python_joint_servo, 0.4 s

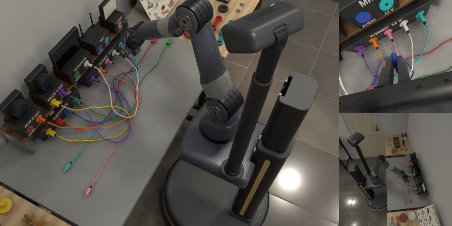R joints 12 32 96 2 23 -3, 574 -109 147, 49 -9 -87, -19 -98 0, 11. Torso joints 488. Base. Camera -123 783 1320, 26 -50 -83, -88 -47 0
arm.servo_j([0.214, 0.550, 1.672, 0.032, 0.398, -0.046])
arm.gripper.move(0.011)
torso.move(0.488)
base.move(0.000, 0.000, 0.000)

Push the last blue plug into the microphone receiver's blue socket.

arm.servo_j([0.193, 0.661, 1.458, 0.207, 0.512, -0.344])
arm.gripper.move(0.000)
